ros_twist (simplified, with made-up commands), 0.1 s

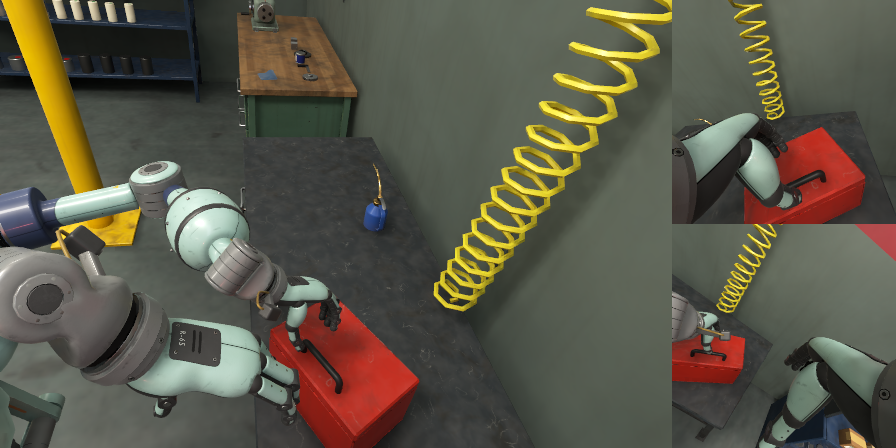R 524 -192 1404, 0 0 -100, 100 0 0, 96, tips 15 -12 123, 21 106 124, 4 106 125, -13 107 122. L 662 8 1201, 16 -21 -96, -87 -49 -4, 55, tips 15 -12 125, 21 -82 126, 4 -82 126, -12 -83 122. Camera 554 -398 1808, 21 74 -64, 98 -19 10

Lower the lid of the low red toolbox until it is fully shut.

right_twist: {linear: {x: 0.000, y: 0.000, z: 0.000}, angular: {x: 0.00, y: 0.00, z: 0.00}}
right_gripper: {position: 0.096}
right_thumb: {thumb_x: 0.000, thumb_y: 0.000, thumb_z: 0.000}
right_index: {index_x: 0.000, index_y: 0.000, index_z: 0.000}
right_middle: {middle_x: 0.000, middle_y: 0.000, middle_z: 0.000}
right_ring: {ring_x: 0.000, ring_y: 0.000, ring_z: 0.000}
left_twist: {linear: {x: -0.004, y: -0.006, z: 0.017}, angular: {x: 0.00, y: 0.00, z: 0.00}}
left_gripper: {position: 0.055}
left_thumb: {thumb_x: 0.000, thumb_y: 0.000, thumb_z: 0.000}
left_index: {index_x: 0.000, index_y: 0.000, index_z: 0.000}
left_middle: {middle_x: 0.000, middle_y: 0.000, middle_z: 0.000}
left_ring: {ring_x: 0.000, ring_y: 0.000, ring_z: 0.000}
